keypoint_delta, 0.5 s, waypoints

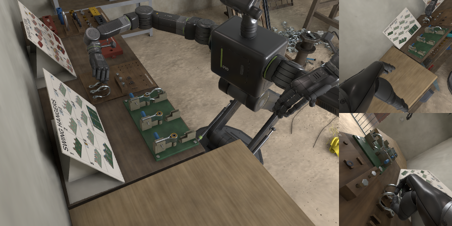R -295 805 985, -11 90 -43, 59 -29 -76, 0, tips 18 37 105, 19 53 107, 7 44 67, -10 40 59, -21 40 54. L 381 549 583, 0 100 0, 98 0 22, 96, tips 15 12 123, 21 -106 124, 4 -106 125, -13 -107 122, -28 -104 102. Base. Camera 861, 2 71 71, 100 -2 0

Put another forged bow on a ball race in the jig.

R511446494502500499502500499t503516490i503484487m500501496r499502497l500501498 L500500500 B500500500
